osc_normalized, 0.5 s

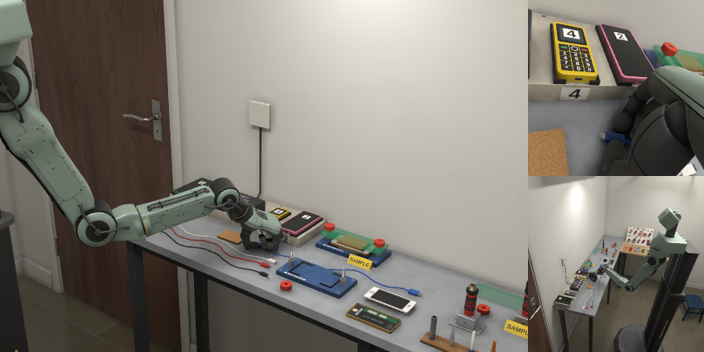R 577 -399 796, 17 13 -98, 65 -76 1, 5, tips 23 39 127, 24 74 130, 8 52 88, -13 48 79. Base. Camera -977 -1083 1728, 85 37 -38, 40 -92 0

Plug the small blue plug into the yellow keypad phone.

[-0.001, -0.002, -0.008, 0.000, 0.000, 0.000, 0.90, 0.001, 0.018, -0.001, 0.005, -0.033, -0.005, 0.000, 0.005, 0.006, 0.000, 0.000, 0.000, 0.000, 0.000, 0.000]
